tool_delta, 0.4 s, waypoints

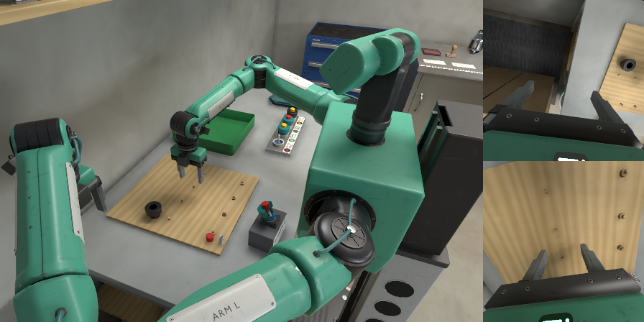R -161 675 804, 1 100 0, 92 -1 -38, 64. L -325 489 420, -1 100 0, 35 0 94, 110. Camera 767, 1 60 80, 100 -2 0

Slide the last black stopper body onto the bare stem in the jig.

R355434499501500500500 L500500500500500500500
